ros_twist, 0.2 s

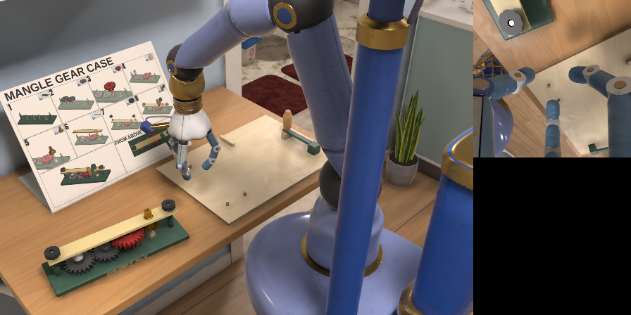R 415 95 131, 0 1 -100, 54 -84 -1, 46, tips 0 -31 146, 27 15 146, -26 16 146. Base. Camera -393 658 843, 62 -53 -58, -66 -75 -1

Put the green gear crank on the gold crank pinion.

twist: {linear: {x: 0.050, y: -0.267, z: 0.003}, angular: {x: -0.03, y: -0.01, z: 0.47}}
gripper: {position: 0.047}
thumb: {thumb_x: 0.000, thumb_y: 0.000, thumb_z: 0.000}
index: {index_x: 0.000, index_y: 0.000, index_z: 0.000}
middle: {middle_x: 0.000, middle_y: 0.000, middle_z: 0.000}
cmd_vel: {linear: {x: 0.000, y: 0.000}, angular: {z: 0.00}}
